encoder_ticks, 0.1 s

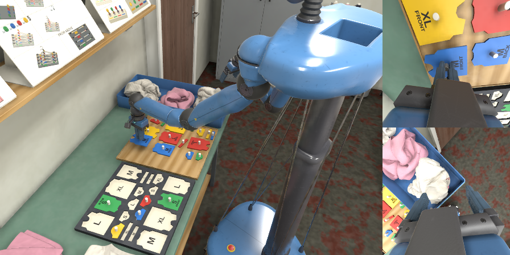R joints 12 10 125 0 -110 0, 517 -308 227, 41 -9 -91, -21 -98 0, 94. L joints 6 38 53 0 -91 -92, 647 273 61, 0 0 -100, -100 -6 0, 11. Torso joints 717. Base. Camera -355 1058 1105, 51 -60 -62, -75 -66 2
2185,2167,3467,2049,795,2048,94,2114,2478,2652,2049,1014,996,11,717,0,0,2048

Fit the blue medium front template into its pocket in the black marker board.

2184,2167,3467,2049,795,2048,94,2122,2467,2689,2049,988,1062,0,717,0,0,2048
